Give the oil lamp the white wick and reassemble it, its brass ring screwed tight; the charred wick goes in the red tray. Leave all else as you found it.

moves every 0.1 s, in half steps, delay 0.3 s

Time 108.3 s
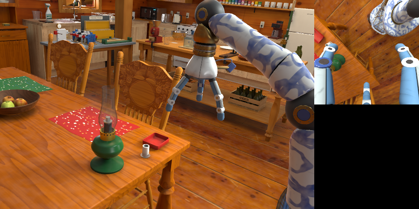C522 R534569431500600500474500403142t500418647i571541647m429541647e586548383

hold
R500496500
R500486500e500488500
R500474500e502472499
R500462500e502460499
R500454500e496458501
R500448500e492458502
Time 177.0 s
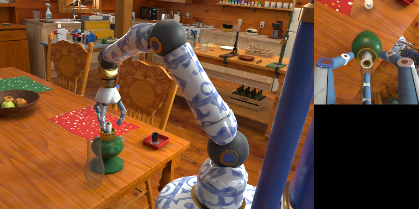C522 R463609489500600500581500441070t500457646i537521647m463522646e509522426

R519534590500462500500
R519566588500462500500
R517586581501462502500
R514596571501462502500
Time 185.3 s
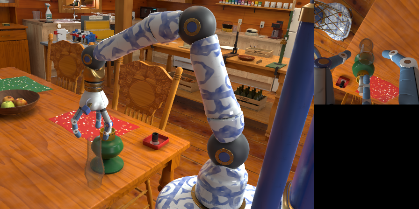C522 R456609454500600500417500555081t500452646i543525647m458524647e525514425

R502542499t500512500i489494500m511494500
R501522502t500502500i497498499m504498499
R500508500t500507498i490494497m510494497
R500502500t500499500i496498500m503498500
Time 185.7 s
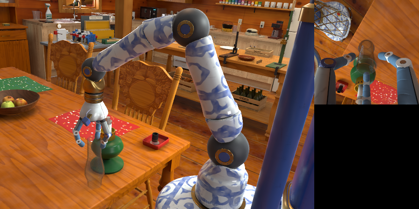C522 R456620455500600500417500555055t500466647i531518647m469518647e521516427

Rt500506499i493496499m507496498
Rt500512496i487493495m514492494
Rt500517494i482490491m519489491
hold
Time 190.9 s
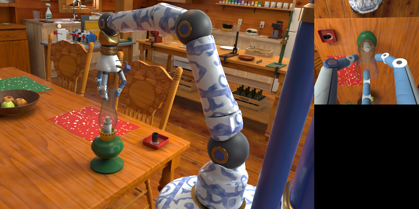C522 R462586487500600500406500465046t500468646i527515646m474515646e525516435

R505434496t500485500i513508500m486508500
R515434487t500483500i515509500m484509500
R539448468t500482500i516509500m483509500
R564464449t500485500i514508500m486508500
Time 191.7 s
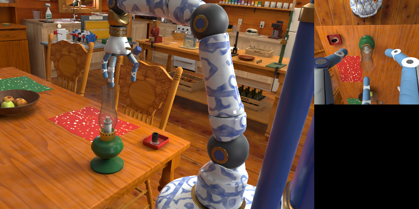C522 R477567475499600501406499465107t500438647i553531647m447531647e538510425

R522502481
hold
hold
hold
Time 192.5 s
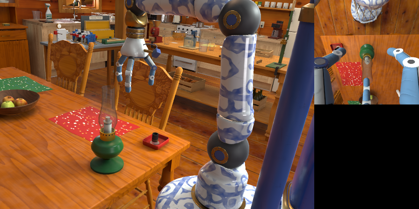C522 R486567468500600500406500465109t500437647i554531647m446531647e549507417

hold
hold
hold
hold
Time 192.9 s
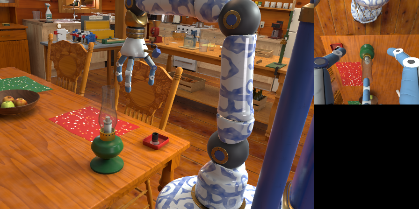C522 R486567468500600500406500465109t500437647i554531647m446531647e549507417

hold
hold
hold
hold
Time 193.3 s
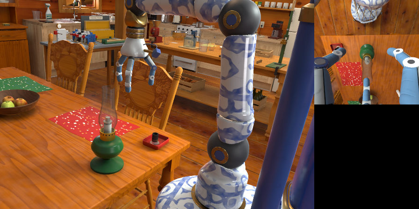C522 R486567468500600500406500465109t500437647i554531647m446531647e549507417

done
